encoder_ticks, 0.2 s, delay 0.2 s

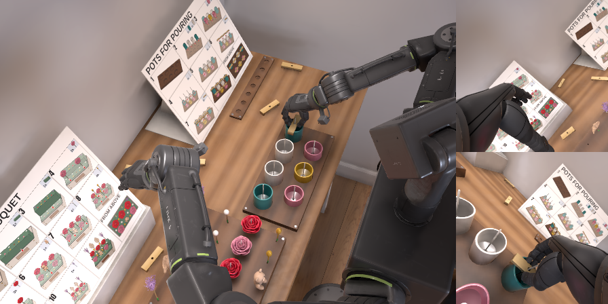R joints 51 102 -70 136 49 -45 54, 386 -365 877, 2 -2 -100, 100 1 2, 13, tips 13 26 104, 19 52 105, 5 52 105, -8 35 47, -18 35 43. L joints 139 35 -120 101 100 -61 52, 541 118 1132, 0 0 -100, -99 17 0, 81, tips 13 10 103, 18 -89 104, 3 -90 105, -11 -90 102, -24 -88 86. Torso joints 656. Base. Camera 148 532 1993, 27 -53 -81, -91 -41 -4
2631,3213,1246,3600,2605,1540,2659,13,13,26,104,19,52,105,5,52,105,-8,35,47,-18,35,43,3635,2451,684,3192,3186,1350,2635,81,13,10,103,18,-89,104,3,-90,105,-11,-90,102,-24,-88,86,656,0,0,2048

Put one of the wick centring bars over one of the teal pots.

2629,3212,1243,3600,2598,1542,2664,0,13,36,101,19,48,104,4,47,103,-8,36,47,-17,34,43,3635,2451,684,3192,3186,1350,2635,81,13,10,103,18,-89,104,3,-90,105,-11,-90,102,-24,-88,86,656,0,0,2048
